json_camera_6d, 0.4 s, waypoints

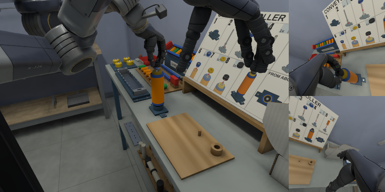R 122 -55 302, 7 88 48, 100 -5 -4, 96, tips 15 -12 123, 21 106 124, 4 106 125, -13 107 122, -28 104 102. L 42 -125 644, 7 88 47, -62 41 -67, 24, tips 15 -28 125, 24 -67 126, 6 -67 126, -10 -43 56, -22 -42 51. Base. Camera 412, -7 -88 -48
{"right": {"position": [0.122, -0.055, 0.302], "rotation": [0.012, -0.477, 0.879, 0.998, -0.054, -0.043], "gripper": 0.096, "thumb": [0.015, -0.012, 0.123], "index": [0.021, 0.106, 0.124], "middle": [0.004, 0.106, 0.125], "ring": [-0.013, 0.107, 0.122], "little": [-0.028, 0.104, 0.102]}, "left": {"position": [0.042, -0.125, 0.644], "rotation": [0.782, 0.242, -0.574, -0.619, 0.408, -0.671], "gripper": 0.024, "thumb": [0.015, -0.028, 0.125], "index": [0.024, -0.067, 0.126], "middle": [0.006, -0.067, 0.126], "ring": [-0.010, -0.043, 0.056], "little": [-0.022, -0.042, 0.051]}, "base": [0.000, 0.000, 0.000]}

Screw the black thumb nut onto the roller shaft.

{"right": {"position": [0.122, -0.055, 0.302], "rotation": [0.012, -0.477, 0.879, 0.998, -0.055, -0.043], "gripper": 0.096, "thumb": [0.015, -0.012, 0.123], "index": [0.021, 0.106, 0.124], "middle": [0.004, 0.106, 0.125], "ring": [-0.013, 0.107, 0.122], "little": [-0.028, 0.104, 0.102]}, "left": {"position": [0.043, -0.115, 0.648], "rotation": [0.782, 0.242, -0.574, -0.619, 0.408, -0.671], "gripper": 0.009, "thumb": [0.016, -0.038, 0.122], "index": [0.023, -0.061, 0.124], "middle": [0.006, -0.062, 0.124], "ring": [-0.011, -0.044, 0.055], "little": [-0.021, -0.041, 0.051]}, "base": [0.000, 0.000, 0.000]}
